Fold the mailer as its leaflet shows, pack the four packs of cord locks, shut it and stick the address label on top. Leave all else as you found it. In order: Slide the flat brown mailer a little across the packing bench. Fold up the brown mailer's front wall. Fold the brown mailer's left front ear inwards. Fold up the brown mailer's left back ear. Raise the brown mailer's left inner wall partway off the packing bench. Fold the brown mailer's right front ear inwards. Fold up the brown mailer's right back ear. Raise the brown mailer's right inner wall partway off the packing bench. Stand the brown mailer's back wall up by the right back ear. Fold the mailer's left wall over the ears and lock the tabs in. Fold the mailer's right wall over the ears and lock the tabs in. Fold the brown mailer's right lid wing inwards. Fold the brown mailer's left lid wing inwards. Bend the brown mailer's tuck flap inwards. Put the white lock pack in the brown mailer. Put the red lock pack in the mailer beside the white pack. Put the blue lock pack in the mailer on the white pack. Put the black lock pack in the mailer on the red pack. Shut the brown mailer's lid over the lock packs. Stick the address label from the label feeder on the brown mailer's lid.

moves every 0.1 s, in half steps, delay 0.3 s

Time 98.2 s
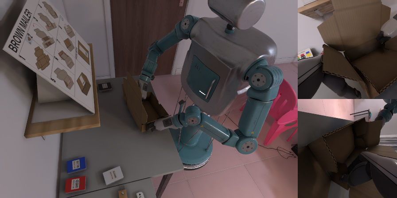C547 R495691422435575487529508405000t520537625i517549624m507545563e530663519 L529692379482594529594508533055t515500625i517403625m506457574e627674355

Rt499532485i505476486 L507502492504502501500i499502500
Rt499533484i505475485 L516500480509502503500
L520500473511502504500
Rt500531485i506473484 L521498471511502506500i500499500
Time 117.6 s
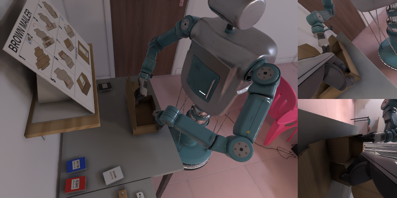C547 R496692426433572479537507407000t521538625i517550624m507545563e530659527 L529693383494599490532492405004t517466623i518440624m506456566e600649332

L516504504525504507500
L518504502529504508500t502471486i503525488m500500499
L516504502529504508500i502527487m500500499
L513502500529502508500t500472487i502529486
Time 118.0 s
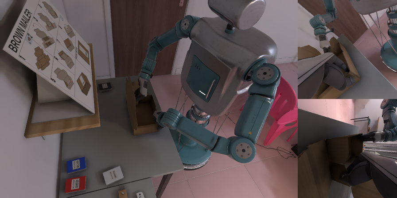C547 R496692426433572479537507407000t521538625i517550624m507545563e530659527 L531693383492600497531500405002t517465623i518440624m506456565e602650332

L510502502531498509500i505530484
Rt505525489 L508500501531496509500t501475488i505530485m500500499
L509500499530496511500t500481492i504525488
L507500498530496511500m500500499
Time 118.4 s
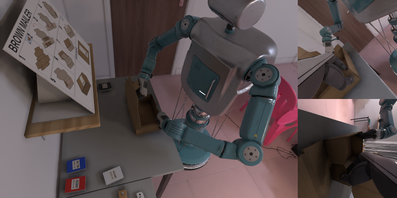C547 R496692426434572479537507407000t521538625i517550624m507545563e530659527 L533693384486597519528522407000t517462622i517438625m506455564e610653331

L505500498524496509500t501482493
hold
hold
Lt501489496i504522491m500499499
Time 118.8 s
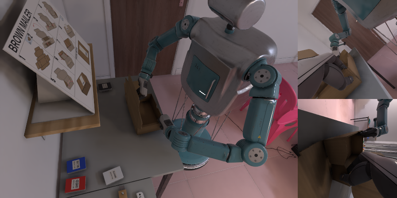C547 R496692426434572479537507407000t521538625i517550624m507545563e530659527 L535693385479590538529543414000t515461621i515437625m506455563e618657333

Lt500493498i503518493
hold
hold
hold
L499500502499500497500
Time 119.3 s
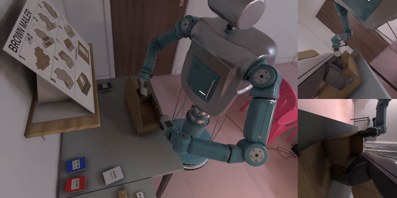C547 R496692426434572479537507407000t521538625i517550624m507545563e530659527 L535693385477589540529545416001t515461622i515436625m506455562e619658333

L499502502495498496500t501494498i503513495
L499502502491496495500t500496499i502511496
L501504503489490494500t501498500i502510497
L501504503487482489500
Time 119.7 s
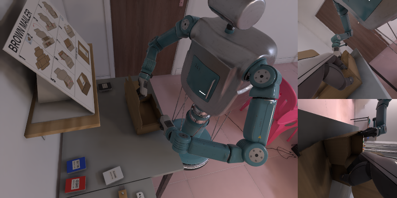C547 R496692426434572479537507407000t521538625i517550624m507545563e530659527 L535693385478589539529544415002t515463622i515437625m506454562e619658333

L504504501486476486500t500497499i501509497
L504504501486472484500t501497499
L504506499486470484500t501498499i500506498
L504506499487468483500t501500500i500502500
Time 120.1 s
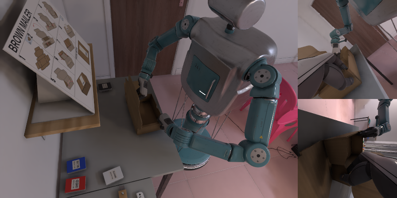C547 R496692426434572479537507407000t520538625i517550624m507545563e530659527 L535693385481594529540535415003t515464623i516437625m506454562e619656331

L504506499491466484500t501501500i501499500
L504506499494464487500t501501500i501500500
L504506499498462489500
L504506501500462489500t501501500
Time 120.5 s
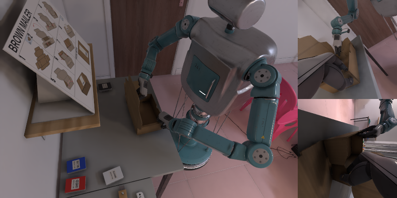C547 R496692426434572479537507407000t520538625i517550624m507545563e530659527 L536693385486598517561522424004t513464622i515435625m506454562e620654330

L504506501503462491500
L504506501505460493500
L502506501506460494500
L502508501508462495500t502498500i500503499
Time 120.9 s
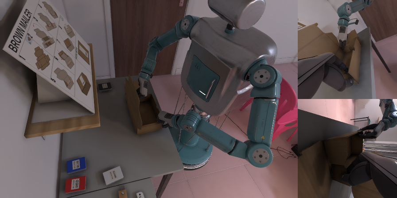C547 R496692426434572479537507407000t520538625i517550624m507545563e530659527 L536693386490599513580516443008t513466623i516433625m506454563e622656331

L503508499510462495500t502502501i499501500m500503511
L503508499513462494500t502497500i500505499m500503510
L501508498515462493500t502490498i501510498m500501505
L498510499515462493500t501488496i501513496m500499498
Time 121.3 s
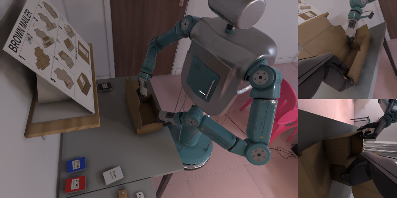C547 R496692426434572479537507407000t520538625i517550624m507545563e530659527 L536692387489598515593516467009t514468623i516434625m506454563e626661336

L498510499515464493500t501493498i501508498m500500497
L498510499517464489500t501495499i500503499m500500497
L499510497517464487500t501497500i500500501
L499510496519464488500t501498500i499498501m501500497
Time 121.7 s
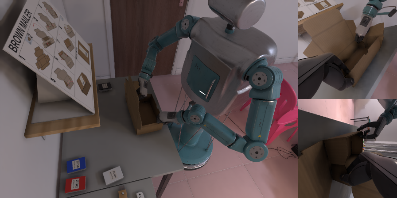C547 R496692426434572479537507407000t520538625i517550624m507545563e530659527 L536692388486596522599515495003t515466623i516440624m506456569e629666342

L501512496519468488500t501499500i499497501
L501514496512478490500t501499500i499496501m501500500
Lt500498500i499498501m500500502
L501510498t500499500m500501503
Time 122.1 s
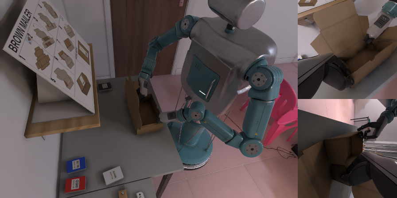C547 R496692426434572479537507407000t520538625i517550624m507545563e530659527 L536691389485594531598508520004t515467624i517440624m506456567e630671349

Lm500500504
hold
Lm500499503
Rt504525489i506473484 Lm499500502
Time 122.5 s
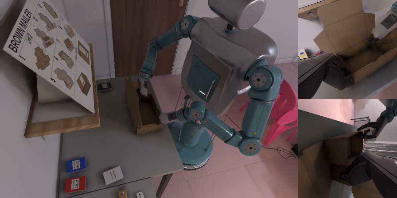C547 R496692426434572479537507407000t520538625i517550624m507545563e530659527 L536691389486593533596505527004t515466624i516439625m507457568e630673352

L499510497496500494500m499500502
L499510497491500495500t500501500i499501500m499500504
L499510497488500493500t501497499i500502499m500499504
L499510497488500493500t501491498i501508498m500499501
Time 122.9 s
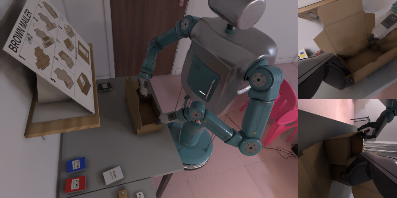C547 R496692426434572479537507407000t520538625i517550624m507545563e530659527 L536691389486593533596505527004t515466624i516438625m506457570e630673352

L499510497488500491500t502485495i502513495m500500497
L499510496488500491500i501513496
L499510496486500493500t501490496m500500497
L501510496488500493500t500491497m500500497
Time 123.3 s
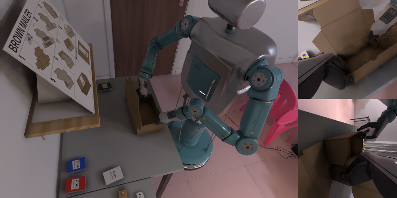C547 R496692426434572479537507407000t520538625i517550624m507545563e530659527 L536691389488596525596505526000t516463623i517442624m506457572e627673353

L501510496491500495500t500490497m500500497
Lm500500497
Lt499489496m500500497
hold
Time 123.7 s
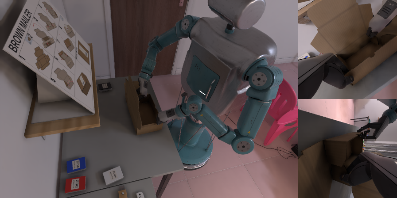C547 R496692426434572479537507407000t520538625i517550624m507545563e530659527 L536692388491598517596504526000t517460623i517446623m506457569e624673354

Lm500500497
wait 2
L500508494512500502500t499492497i501506498m500499497e518494485
L501504492525500507500t499493498i501505499
L502506490529500508500t499494498i501504499
L501506492525500507500t499493498
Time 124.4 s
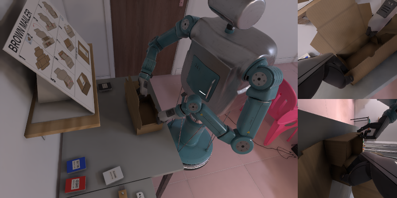C547 R496692426434572479537507407000t520538625i517550624m507545563e530659527 L536692388491598516597504526000t517460623i517446623m507456565e623673354

L503508492523498506500t500493498
L502510494521498506500
L502512494504498499500
L502516494486498493500
